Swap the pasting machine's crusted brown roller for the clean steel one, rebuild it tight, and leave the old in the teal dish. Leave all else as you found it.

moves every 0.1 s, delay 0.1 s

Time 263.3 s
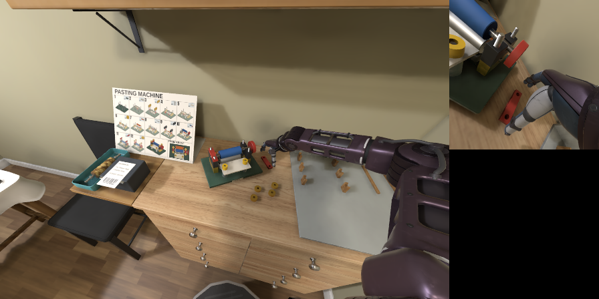C543 R546622371500600500471500596081t512489603i520589604m505590605r492534556l482533550e590555298

R500515498
R500513499
R499509499
R499505499
hold
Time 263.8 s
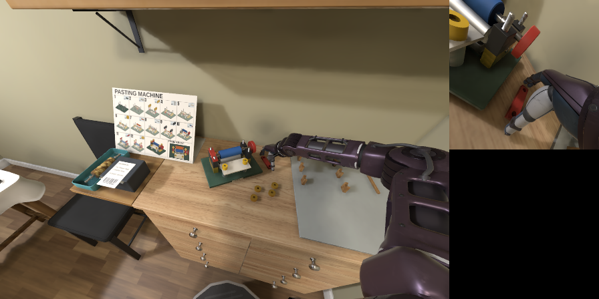C543 R546628371500600500470500596081t512489603i520589604m505590605r492534556l482533550e589558298

hold
Rt500505501i500493501m500494500
Rt500512501i500492501m500488500
Rt500508501i500493501m500488500
Rt500506500i500499500m500495500
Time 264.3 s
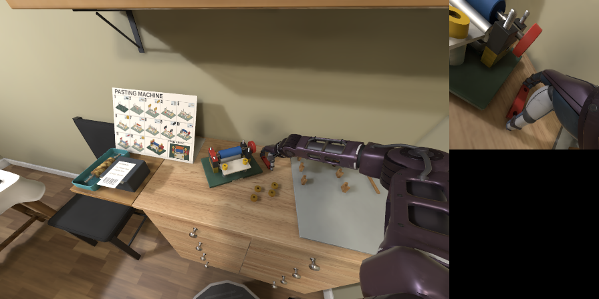C543 R546629371500600500470500596074t512496604i520582605m505582605r492534556l482533550e589559299

Rt500506501i500497500m500499500
Rt500515502i500494501m500495500r500500498l500500498
Rt501523501i500489501m500490500l501500498
Rt501524501i499489502m500489500r500500497l501500498
Ri499487501m500488499l501500498
Rt501523500r500500498
Rm499488500r500500498l500500498
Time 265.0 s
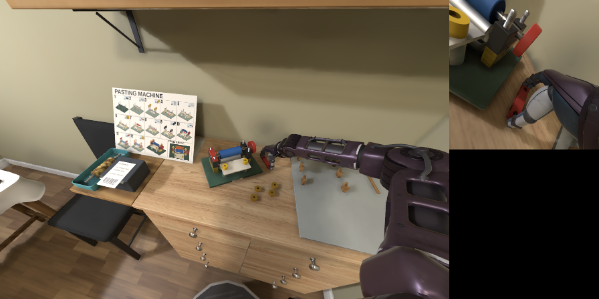C543 R546629371500600500470500596071t512498605i520581605m506581605r492534552l483533547e589559299

Rr500500498l500500498
hold
Rt501524500r500500498l500500498
R499497499
R499493499
R499485499r500501498l500501499
R499476499
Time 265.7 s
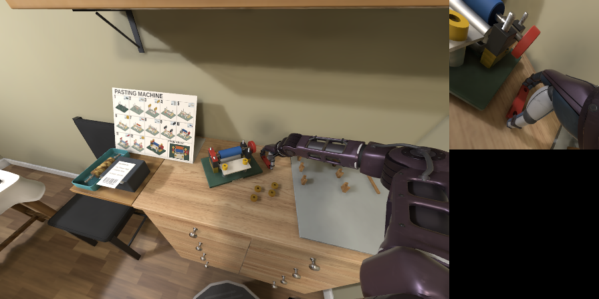C543 R546627371500600500470500596071t512498605i520581605m505581605r492534549l482533544e590558298

R499465499
R499456499e506482493
R496450499e504480495
R492448500e501478497
R479456501500499500500t500524500r500501499l500501500
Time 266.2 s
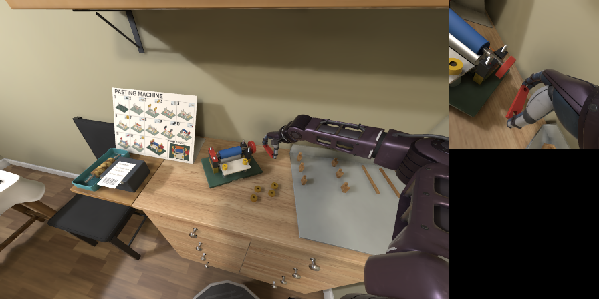C543 R545608371500600500471500596071t512498605i520581605m505581605r492534548l482534543e592551296

R464471504500498500500
R455486505500498500500
R455494506500498500500
R462499504
R470501503500499500500
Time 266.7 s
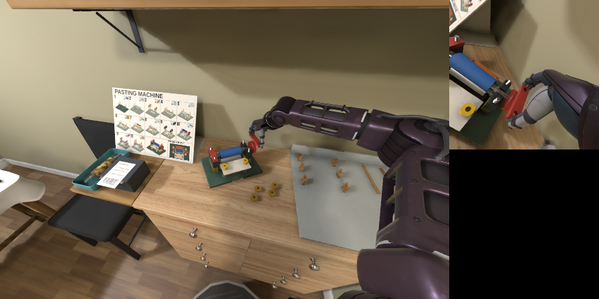C543 R528598373500600500468500595071t512498605i520581605m505581605r492535547l482535543e584545303

R479503501
R488505500e492498505
R495505499e497499502
hold
hold
